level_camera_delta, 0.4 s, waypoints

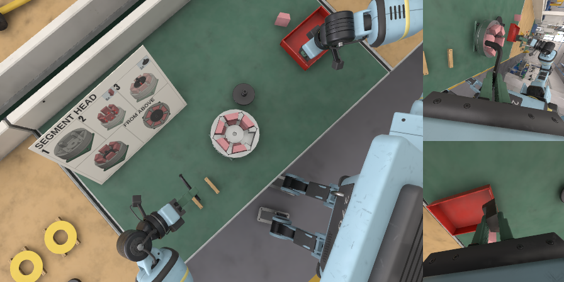R 325 920 398, -5 99 15, -78 5 -62, 19. L -50 830 -61, 65 50 57, 40 -87 30, 7. Base. Camera 1042, 0 99 10, 100 0 0

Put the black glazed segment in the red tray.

R538517556506548508481 L500500500500500500493 B500500500
